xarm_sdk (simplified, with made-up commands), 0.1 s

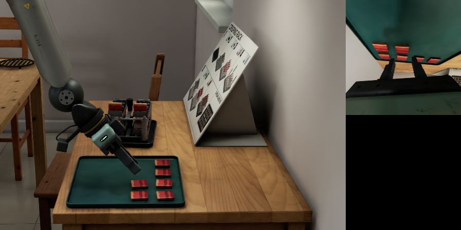R 580 -176 55, 65 0 -76, -14 98 -12, 41. Base. Camera 600 -1338 564, 6 95 -31, 100 -5 2
arm.set_servo_cartesian([580.4, -176.3, 55.2, -171.2, 39.9, -166.0])
arm.set_gripper_position(314)
base.move(0.0, 0.0, 0.0)

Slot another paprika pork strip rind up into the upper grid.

arm.set_servo_cartesian([580.2, -181.6, 45.3, -177.4, 43.7, -173.1])
base.move(0.2, 0.0, 0.0)
